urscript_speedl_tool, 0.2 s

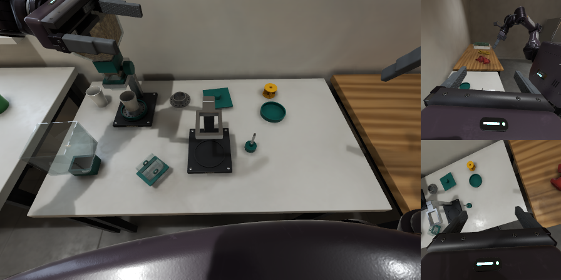R 350 203 242, 0 90 43, 97 11 -23, 110. L -149 161 334, 99 7 -11, -11 0 -99, 110. Base. Camera 588, 0 84 54, 100 0 0

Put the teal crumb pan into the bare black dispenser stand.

speedl(in_tool([0.001, -0.014, -0.002, -0.01, 0.00, 0.00]), a=5) # right
rq_move(0) # right
speedl(in_tool([-0.004, -0.002, -0.014, 0.00, 0.00, 0.00]), a=5) # left
rq_move(0) # left
set_base([0.003, 0.007, 0.00])
